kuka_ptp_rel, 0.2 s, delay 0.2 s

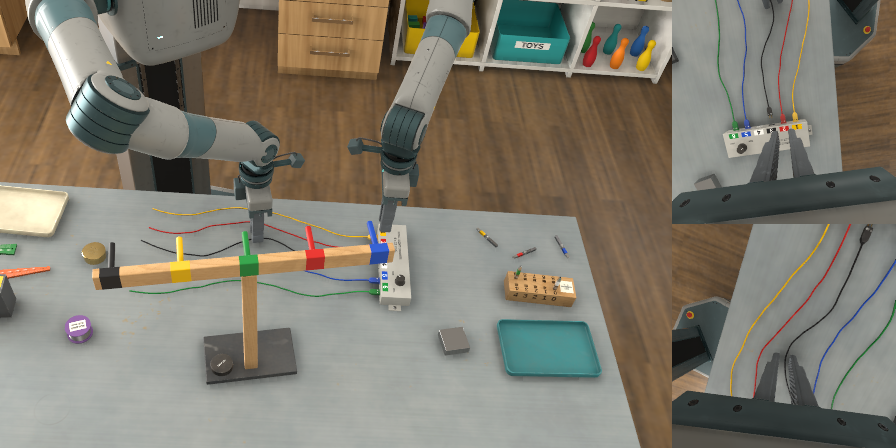R joints 98 13 -127 113 -98 55 34, 480 -39 819, 0 0 -100, 92 -39 0, 18. L joints 100 28 -120 91 99 -65 113, 651 172 896, 0 0 -100, -81 58 0, 18. Torso joints 728. Camera 1377 -565 2022, -51 43 -75, 57 82 8

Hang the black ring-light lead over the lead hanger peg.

; hold
